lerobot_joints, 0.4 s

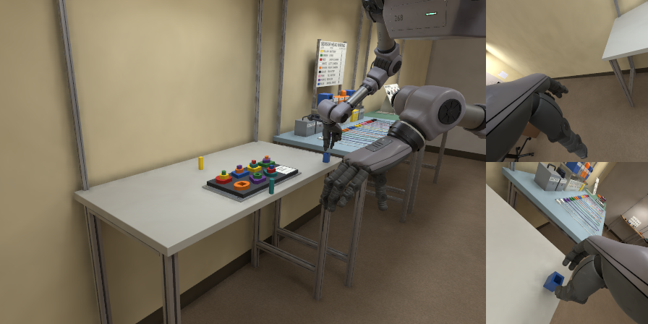R joints -48 27 100 3 -84 154, 5 -500 926, 0 0 -100, -77 -64 0, 41, tips 15 19 124, 23 75 125, 5 75 125, -11 40 66, -27 38 59. L joints -3 20 105 22 -58 -7, 493 358 1074, 12 3 -99, -98 18 -11, 96, tips 15 12 123, 26 -105 124, 5 -106 125, -16 -106 122, -40 -102 103. Torso joints 726. Base. Camera 885 846 1340, -30 -90 -31, -95 31 2
{"right_j1.pos": -48.1, "right_j2.pos": 26.6, "right_j3.pos": 100.4, "right_j4.pos": 2.9, "right_j5.pos": -83.7, "right_j6.pos": 153.8, "right_grip.pos": 43, "right_thumb_x.pos": 15.1, "right_thumb_y.pos": 18.8, "right_thumb_z.pos": 124.4, "right_index_x.pos": 23.0, "right_index_y.pos": 75.1, "right_index_z.pos": 125.3, "right_middle_x.pos": 5.0, "right_middle_y.pos": 74.6, "right_middle_z.pos": 124.9, "right_ring_x.pos": -11.3, "right_ring_y.pos": 40.4, "right_ring_z.pos": 65.8, "right_little_x.pos": -27.1, "right_little_y.pos": 37.9, "right_little_z.pos": 59.0, "left_j1.pos": -2.5, "left_j2.pos": 20.0, "left_j3.pos": 105.1, "left_j4.pos": 22.1, "left_j5.pos": -58.1, "left_j6.pos": -6.7, "left_grip.pos": 100, "left_thumb_x.pos": 15.0, "left_thumb_y.pos": 12.0, "left_thumb_z.pos": 123.1, "left_index_x.pos": 25.9, "left_index_y.pos": -105.4, "left_index_z.pos": 124.4, "left_middle_x.pos": 5.0, "left_middle_y.pos": -106.2, "left_middle_z.pos": 125.3, "left_ring_x.pos": -16.1, "left_ring_y.pos": -106.4, "left_ring_z.pos": 121.7, "left_little_x.pos": -39.7, "left_little_y.pos": -102.0, "left_little_z.pos": 103.2, "t1.pos": 725.7, "forward.pos": 0.0, "left.pos": 0.0, "turn_left.pos": 0.0}

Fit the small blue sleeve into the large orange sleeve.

{"right_j1.pos": -47.5, "right_j2.pos": 26.1, "right_j3.pos": 99.6, "right_j4.pos": 2.5, "right_j5.pos": -83.3, "right_j6.pos": 153.4, "right_grip.pos": 43, "right_thumb_x.pos": 15.0, "right_thumb_y.pos": 18.5, "right_thumb_z.pos": 124.4, "right_index_x.pos": 23.2, "right_index_y.pos": 75.1, "right_index_z.pos": 125.3, "right_middle_x.pos": 5.0, "right_middle_y.pos": 74.7, "right_middle_z.pos": 125.0, "right_ring_x.pos": -11.5, "right_ring_y.pos": 40.3, "right_ring_z.pos": 65.4, "right_little_x.pos": -27.4, "right_little_y.pos": 38.0, "right_little_z.pos": 58.5, "left_j1.pos": -2.5, "left_j2.pos": 20.0, "left_j3.pos": 105.1, "left_j4.pos": 22.1, "left_j5.pos": -58.1, "left_j6.pos": -6.7, "left_grip.pos": 100, "left_thumb_x.pos": 15.0, "left_thumb_y.pos": 12.0, "left_thumb_z.pos": 123.1, "left_index_x.pos": 25.9, "left_index_y.pos": -105.4, "left_index_z.pos": 124.4, "left_middle_x.pos": 5.0, "left_middle_y.pos": -106.2, "left_middle_z.pos": 125.3, "left_ring_x.pos": -16.1, "left_ring_y.pos": -106.4, "left_ring_z.pos": 121.7, "left_little_x.pos": -39.7, "left_little_y.pos": -102.0, "left_little_z.pos": 103.2, "t1.pos": 725.7, "forward.pos": 0.0, "left.pos": -0.1, "turn_left.pos": 0.0}
